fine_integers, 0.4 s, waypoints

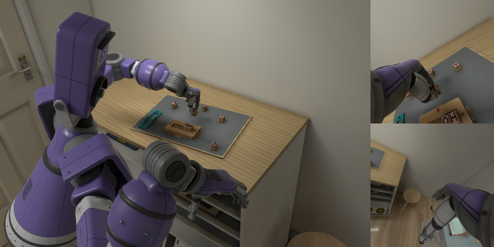R 292 -451 328, 0 0 -100, 100 0 0, 96, tips 15 -12 123, 21 106 124, 4 106 125, -13 107 122. L 559 230 89, 1 0 -100, -79 -61 -1, 7, tips 15 -30 124, 16 -60 125, 7 -45 63, -10 -43 56. Base. Camera 52 -919 961, 30 74 -60, 90 -42 -7
29153,-45113,32826,-22200,-22218,-3,9600,1493,-1203,12306,2112,10564,12424,394,10632,12533,-1255,10667,12163,55892,22993,8901,-28073,13891,-165,707,1519,-3049,12411,1590,-5987,12546,679,-4525,6335,-996,-4293,5605,0,0,0

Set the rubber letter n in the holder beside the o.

29150,-45119,32874,-22208,-22223,-6,9600,1492,-1200,12307,2112,10562,12425,393,10631,12533,-1256,10666,12164,49703,22059,8381,-27863,14388,-63,0,1688,-4778,11854,1857,-4289,11934,676,-4524,6323,-994,-4297,5598,0,1,1
